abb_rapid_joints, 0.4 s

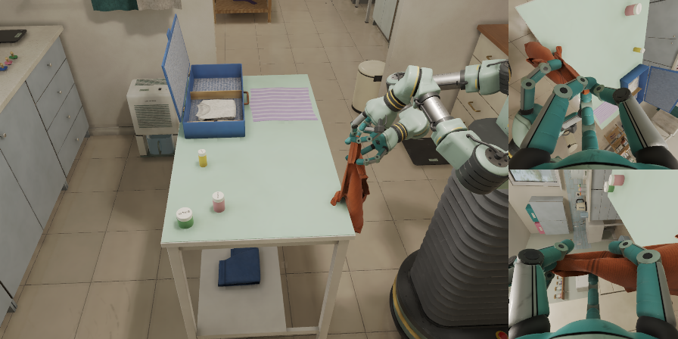R joints 67 32 -82 122 17 -79 -49, 603 -20 1054, 91 38 -17, -33 40 -85, 60, tips 0 -41 147, 30 17 147, -33 19 147. L joints 97 15 -76 91 102 -105 -63, 614 -14 1128, 51 -19 -84, 85 22 47, 0, tips 0 0 145, 9 2 146, 1 -13 146. Torso joints 377. Base. Camera 944 952 1855, -2 -75 -66, -100 4 -1
T_ROB_R: MoveAbsJ [66.8,31.8,-81.9,121.9,16.6,-79.2,-49.1], vmax, fine, tool0;
T_ROB_R: g_MoveTo 59.7;
T_ROB_R: Set_thumb [0.0,-40.8,146.9];
T_ROB_R: Set_index [30.2,17.1,146.7];
T_ROB_R: Set_middle [-32.9,19.0,147.0];
T_ROB_L: MoveAbsJ [96.7,15.1,-75.7,90.6,102.3,-105.0,-62.6], vmax, fine, tool0;
T_ROB_L: g_MoveTo 0.0;
T_ROB_L: Set_thumb [0.0,0.5,145.1];
T_ROB_L: Set_index [9.0,2.4,146.1];
T_ROB_L: Set_middle [1.0,-13.4,146.2];
Set_torso [376.9];
Set_base [0.0,0.0,0.0];

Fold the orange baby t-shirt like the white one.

T_ROB_R: MoveAbsJ [66.7,31.8,-81.9,122.1,16.6,-79.3,-49.0], vmax, fine, tool0;
T_ROB_R: g_MoveTo 42.8;
T_ROB_R: Set_thumb [0.0,-31.2,146.9];
T_ROB_R: Set_index [22.9,13.3,146.7];
T_ROB_R: Set_middle [-24.9,14.2,147.0];
T_ROB_L: MoveAbsJ [97.2,15.2,-75.7,90.8,102.9,-105.4,-62.3], vmax, fine, tool0;
T_ROB_L: g_MoveTo 47.8;
T_ROB_L: Set_thumb [0.0,-26.4,124.0];
T_ROB_L: Set_index [-29.5,17.2,111.0];
T_ROB_L: Set_middle [30.5,17.4,110.4];
Set_base [-0.1,0.0,0.0];
